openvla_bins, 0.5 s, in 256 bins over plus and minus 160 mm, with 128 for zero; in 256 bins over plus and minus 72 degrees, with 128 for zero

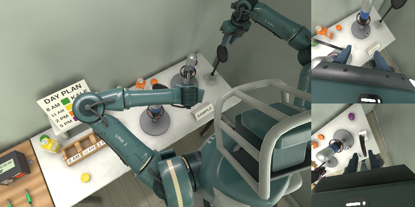R 333 -282 953, -3 43 90, 95 -26 16, 31. L 134 -51 857, 15 -12 98, 96 24 -11, 68. Base. Camera 1040, 2 -43 -90

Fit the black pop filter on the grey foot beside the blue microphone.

128 131 136 128 127 126 72 128 128 128 128 128 128 158 128 128 128
